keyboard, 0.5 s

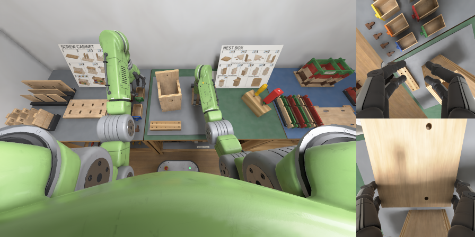R 135 698 513, 3 98 20, -6 20 -98, 126, tips 18 -83 141, 18 82 141, -18 82 141, -18 -83 141. L -227 528 425, 1 100 0, 50 0 87, 39, tips 18 28 146, 18 -28 146, -18 -28 147, -18 28 147. Base. Head 0 65. Camera 787, 0 91 42, 100 0 0

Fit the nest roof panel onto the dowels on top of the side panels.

R> d1 r39 s57 i23 e8 l3 thumb 0 -1 0 middle 0 -1 0 L> d84 r10 w11 q2
